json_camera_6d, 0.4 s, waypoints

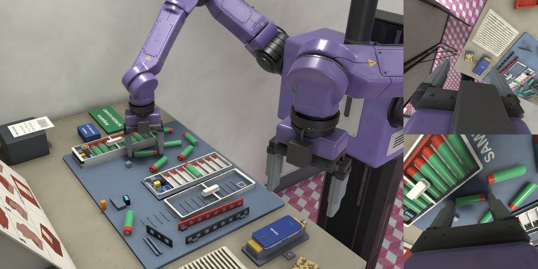R -161 43 1249, 0 86 51, 99 -8 13, 78. L 162 95 703, 0 86 51, -80 -31 52, 94. Base. Camera 1505, 0 -86 -51
{"right": {"position": [-0.161, 0.043, 1.249], "rotation": [-0.152, -0.501, 0.852, 0.988, -0.079, 0.130], "gripper": 0.078}, "left": {"position": [0.162, 0.095, 0.703], "rotation": [-0.601, 0.406, -0.688, -0.799, -0.308, 0.516], "gripper": 0.094}, "base": [0.000, 0.000, 0.000]}

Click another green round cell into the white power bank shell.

{"right": {"position": [-0.161, 0.042, 1.248], "rotation": [-0.151, -0.500, 0.853, 0.988, -0.078, 0.130], "gripper": 0.055}, "left": {"position": [0.162, 0.095, 0.703], "rotation": [-0.607, 0.399, -0.687, -0.795, -0.308, 0.523], "gripper": 0.094}, "base": [0.000, 0.000, 0.000]}
